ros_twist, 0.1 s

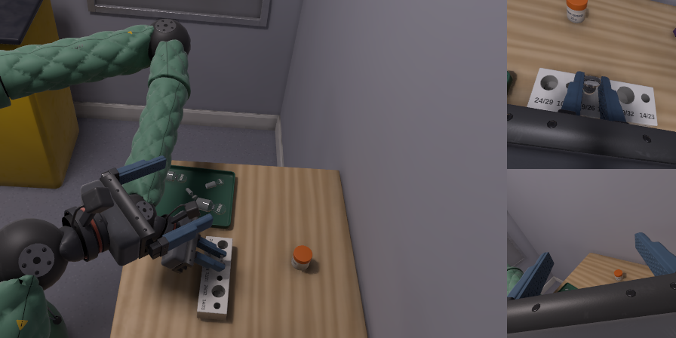R 659 -158 408, 79 60 -12, 60 -80 -4, 110. L 729 -55 57, 81 -6 -58, -8 -100 -1, 21. Camera 698 -588 955, 9 66 -75, 99 -2 11

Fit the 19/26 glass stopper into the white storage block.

right_twist: {linear: {x: 0.000, y: 0.000, z: 0.000}, angular: {x: 0.00, y: 0.00, z: 0.00}}
right_gripper: {position: 0.110}
left_twist: {linear: {x: -0.001, y: 0.001, z: -0.019}, angular: {x: 0.00, y: 0.00, z: 0.00}}
left_gripper: {position: 0.000}
